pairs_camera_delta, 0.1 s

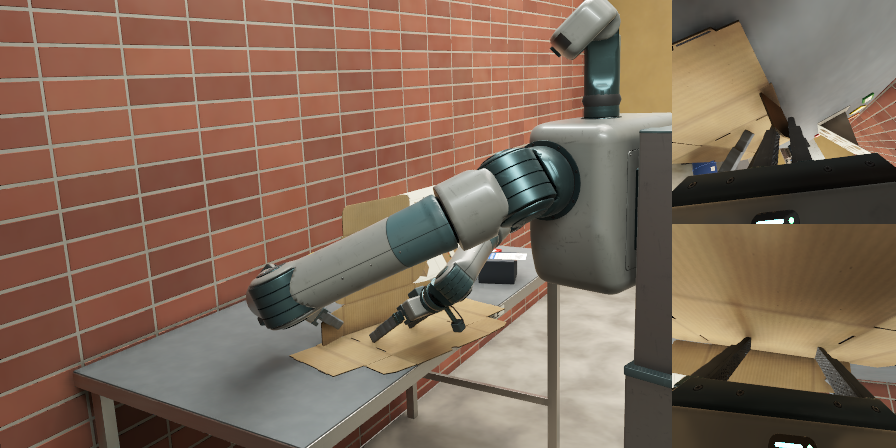R 146 269 1701, -47 51 72, -76 17 -62, 120. L -4 244 1684, 54 43 72, -58 -43 69, 16. Base. Camera 624, -6 -98 -20

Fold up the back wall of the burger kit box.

R: position x=+3 y=+14 z=+3 rotation rx=-1.3 ry=+0.4 rz=-1.5 | L: position x=-9 y=-3 z=+7 rotation rx=-9.6 ry=+0.3 rz=-8.5 grip=-1 | base forward=+0 left=+0 turn_left=+0.0
